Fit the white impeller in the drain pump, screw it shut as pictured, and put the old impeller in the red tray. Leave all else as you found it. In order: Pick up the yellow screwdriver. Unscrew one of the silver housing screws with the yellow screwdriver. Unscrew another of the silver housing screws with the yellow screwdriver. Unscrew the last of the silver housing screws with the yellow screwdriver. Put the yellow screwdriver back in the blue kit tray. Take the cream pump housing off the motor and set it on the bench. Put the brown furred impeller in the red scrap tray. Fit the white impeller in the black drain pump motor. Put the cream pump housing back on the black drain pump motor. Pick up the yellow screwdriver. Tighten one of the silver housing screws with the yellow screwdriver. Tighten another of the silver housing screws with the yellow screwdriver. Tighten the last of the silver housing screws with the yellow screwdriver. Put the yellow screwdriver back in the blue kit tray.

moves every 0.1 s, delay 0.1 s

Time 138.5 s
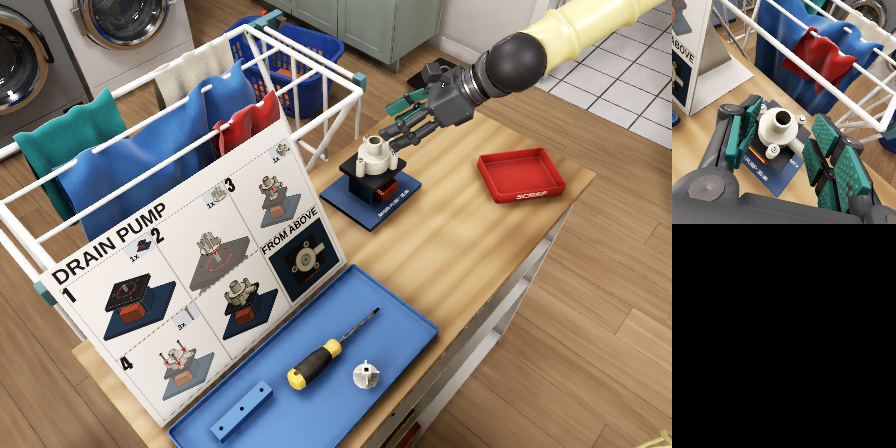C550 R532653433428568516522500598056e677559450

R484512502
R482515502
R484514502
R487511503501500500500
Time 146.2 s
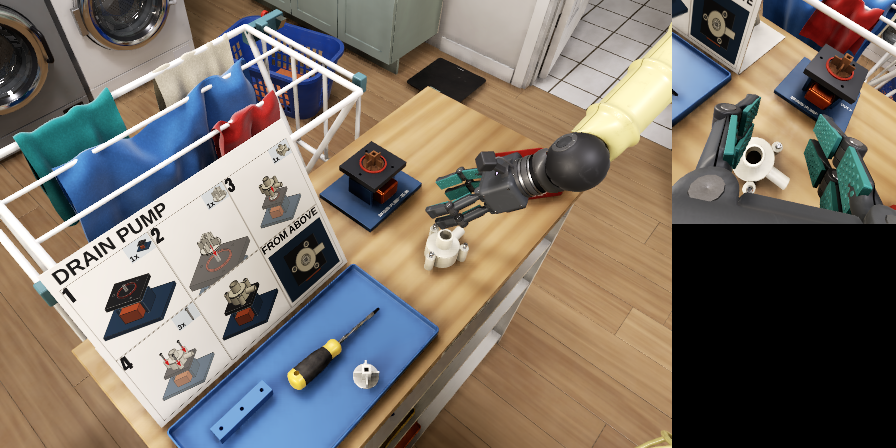C550 R551670404433569528538500592060e680577449

R466485536500516499500
R467486534500515499503
R467487533500514499503e471496501
R472489530500512500494
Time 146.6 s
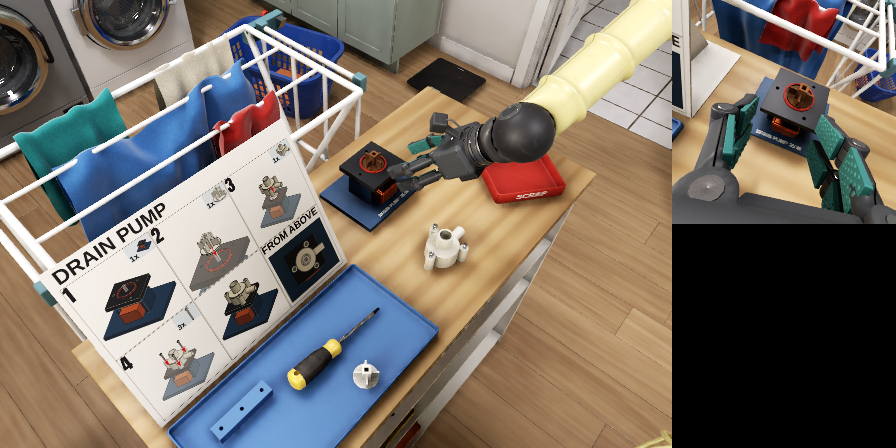C550 R536664420442570542558500581063e666573450

R478491524500510500500
R487493513500506500500
hold
hold
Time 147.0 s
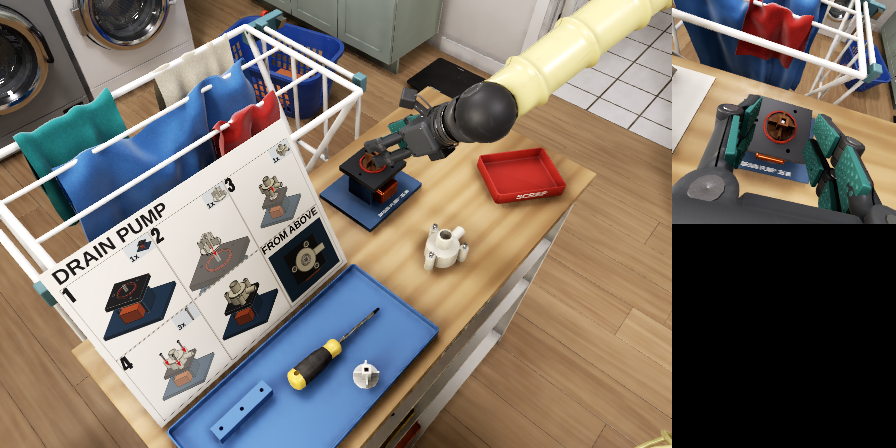C550 R528661428448570548568500574058e657572450

hold
hold
hold
hold
